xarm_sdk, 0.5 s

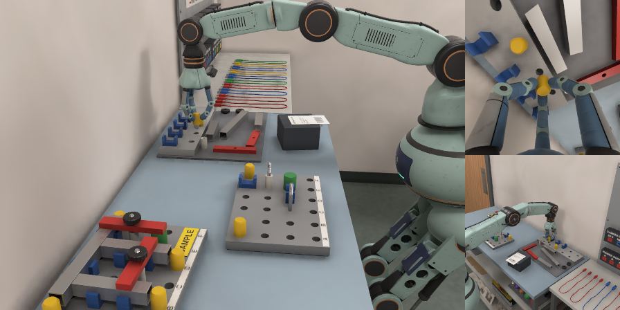R 683 -17 937, -1 1 -100, -51 86 1, 19, tips 0 -17 146, 16 10 146, -14 8 146. Base. Camera 425 1221 1370, 11 -91 -41, -99 -12 0
arm.set_servo_cartesian([682.8, -16.5, 937.0, 179.4, 0.0, -149.5])
arm.set_gripper_position(115)
arm.move_thumb(0.0, -17.1, 146.3)
arm.move_index(16.3, 9.7, 146.0)
arm.move_middle(-14.4, 8.4, 145.9)
base.move(0.0, 0.0, 0.0)

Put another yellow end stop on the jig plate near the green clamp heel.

arm.set_servo_cartesian([615.3, 56.5, 976.6, 179.3, -0.3, -147.5])
arm.set_gripper_position(23)
arm.move_thumb(0.0, -3.0, 139.7)
arm.move_index(-0.8, -1.8, 136.5)
arm.move_middle(1.6, -1.1, 136.9)
base.move(0.0, -0.1, 0.0)
